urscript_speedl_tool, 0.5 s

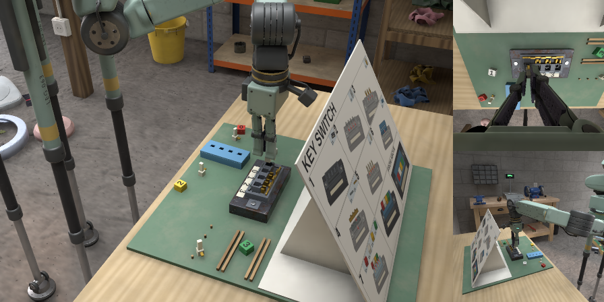R 73 541 753, 0 100 0, -41 0 -91, 7. Base. Camera 642, 0 59 81, 100 1 0

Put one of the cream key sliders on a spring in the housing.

speedl(in_tool([0.003, -0.003, 0.005, 0.00, 0.00, -0.03]), a=5)
rq_move(255)
set_base([0.000, 0.000, 0.000])
